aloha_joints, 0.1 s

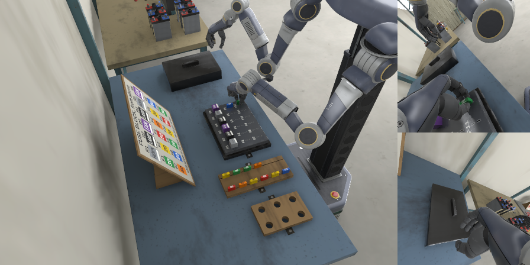R joints 19 27 29 117 -3 -105 -17, 383 -450 167, 0 1 -100, 83 -56 0, 30, tips 15 25 124, 21 69 125, 4 69 125, -12 70 122, -28 72 109. L joints 7 45 -69 85 58 -67 -26, 384 -134 63, 1 -1 -100, -1 100 -1, 3, tips 15 -37 124, 24 -55 125, 6 -55 125, -10 -43 56, -22 -42 51. Torso joints 590. Base. Camera 785 795 993, -13 -65 -75, -95 29 -8
[0.115, 0.788, -1.200, 1.491, 1.012, -1.168, -0.455, 0.04, 0.015, -0.037, 0.124, 0.024, -0.055, 0.125, 0.006, -0.055, 0.125, -0.010, -0.043, 0.056, -0.022, -0.042, 0.051, 0.328, 0.466, 0.509, 2.047, -0.059, -1.831, -0.296, 0.31, 0.015, 0.025, 0.124, 0.021, 0.069, 0.125, 0.004, 0.069, 0.125, -0.012, 0.070, 0.122, -0.028, 0.072, 0.109, 0.590, 0.000, 0.000, 0.000]

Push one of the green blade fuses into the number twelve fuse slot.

[0.117, 0.769, -1.213, 1.474, 0.995, -1.146, -0.472, 0.00, 0.017, -0.057, 0.116, 0.022, -0.047, 0.121, 0.006, -0.045, 0.120, -0.010, -0.043, 0.056, -0.022, -0.042, 0.051, 0.328, 0.468, 0.508, 2.044, -0.060, -1.831, -0.296, 0.32, 0.015, 0.024, 0.124, 0.021, 0.070, 0.126, 0.004, 0.070, 0.125, -0.012, 0.070, 0.122, -0.028, 0.072, 0.109, 0.589, 0.000, 0.000, 0.000]
